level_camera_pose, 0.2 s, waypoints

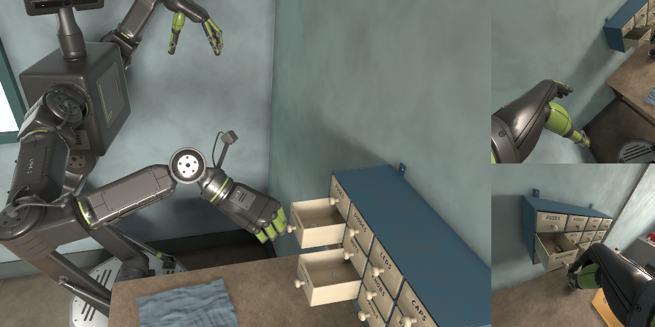R 64 521 544, 44 89 15, 75 -26 -60, 0, tips 15 43 124, 16 54 125, 6 44 68, -10 41 61, -21 40 55. L -130 278 940, 0 100 0, -100 0 2, 96, tips 15 12 123, 21 -106 124, 4 -106 125, -13 -107 122, -28 -104 102. Camera 866, 0 55 83, 100 0 0
R516630386544589515575474440000t500500500i500500500m500500500r500500500l500500500 L468570485500600500400500502096t500500500i500500500m500500500r500500500l500500500

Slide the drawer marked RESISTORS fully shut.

R520630387543589515575474440000t501504499i501496498
